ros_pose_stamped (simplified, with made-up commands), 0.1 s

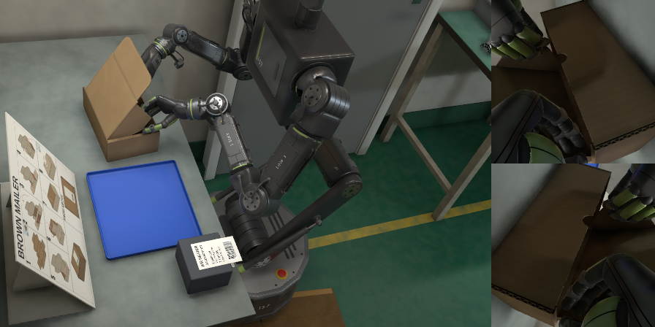R 450 -260 901, 89 -15 -42, 15 99 -2, 7, tips 15 37 123, 22 57 124, 4 59 125, -12 60 122, -28 57 109. L 430 -49 903, 86 28 -42, -31 95 0, 6, tips 14 -37 123, 21 -57 124, 4 -58 124, -13 -57 122, -28 -57 109. Base. Camera 776 1087 2112, -36 -58 -73, -92 34 19
right_pose: {position: {x: 0.4502, y: -0.2596, z: 0.9009}, orientation: {x: 0.059, y: 0.842, z: -0.049, w: 0.534}}
right_gripper: {position: 0.0067}
right_thumb: {thumb_x: 0.0145, thumb_y: 0.0365, thumb_z: 0.1226}
right_index: {index_x: 0.0215, index_y: 0.0573, index_z: 0.1242}
right_middle: {middle_x: 0.0038, middle_y: 0.0592, middle_z: 0.1250}
right_ring: {ring_x: -0.0123, ring_y: 0.0597, ring_z: 0.1217}
right_little: {little_x: -0.0278, little_y: 0.0573, little_z: 0.1095}
left_pose: {position: {x: 0.4299, y: -0.0494, z: 0.9028}, orientation: {x: -0.135, y: 0.833, z: 0.083, w: 0.530}}
left_gripper: {position: 0.0057}
left_thumb: {thumb_x: 0.0145, thumb_y: -0.0366, thumb_z: 0.1233}
left_index: {index_x: 0.0207, index_y: -0.0566, index_z: 0.1242}
left_middle: {middle_x: 0.0043, middle_y: -0.0578, middle_z: 0.1240}
left_ring: {ring_x: -0.0131, ring_y: -0.0567, ring_z: 0.1220}
left_little: {little_x: -0.0278, little_y: -0.0565, little_z: 0.1094}
base: {forward: 0.0000, left: 0.0000, turn_left: 0.000}

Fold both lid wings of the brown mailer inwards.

right_pose: {position: {x: 0.4294, y: -0.2662, z: 0.9060}, orientation: {x: 0.059, y: 0.842, z: -0.049, w: 0.534}}
right_gripper: {position: 0.0080}
right_thumb: {thumb_x: 0.0145, thumb_y: 0.0355, thumb_z: 0.1236}
right_index: {index_x: 0.0215, index_y: 0.0583, index_z: 0.1242}
right_middle: {middle_x: 0.0038, middle_y: 0.0612, middle_z: 0.1250}
right_ring: {ring_x: -0.0124, ring_y: 0.0617, ring_z: 0.1217}
right_little: {little_x: -0.0278, little_y: 0.0643, little_z: 0.1095}
left_pose: {position: {x: 0.4090, y: -0.0505, z: 0.9064}, orientation: {x: -0.135, y: 0.833, z: 0.083, w: 0.530}}
left_gripper: {position: 0.0049}
left_thumb: {thumb_x: 0.0149, thumb_y: -0.0376, thumb_z: 0.1230}
left_index: {index_x: 0.0207, index_y: -0.0570, index_z: 0.1243}
left_middle: {middle_x: 0.0044, middle_y: -0.0581, middle_z: 0.1240}
left_ring: {ring_x: -0.0131, ring_y: -0.0597, ring_z: 0.1220}
left_little: {little_x: -0.0278, little_y: -0.0595, little_z: 0.1094}
